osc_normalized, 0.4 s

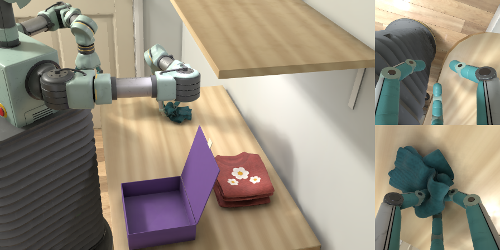R 486 -233 21, 14 -10 -98, -79 59 -17, 13, tips 0 -21 143, 12 6 143, -9 4 143. L 319 23 95, 0 0 -100, 99 15 0, 50, tips 0 33 147, 28 -17 146, -29 -17 147. Base. Camera -532 -1182 890, 64 53 -56, 66 -75 4

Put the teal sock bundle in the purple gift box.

[0.049, -0.035, 0.241, 0.061, 0.077, 0.000, 0.77, 0.000, 0.000, 0.000, 0.000, 0.000, 0.000, 0.000, 0.000, 0.000, 0.002, -0.001, -0.001, 0.000, 0.000, 0.000, 0.29, 0.000, 0.000, 0.000, 0.000, 0.000, 0.000, 0.000, 0.000, 0.000, 0.000, 0.000, 0.000]
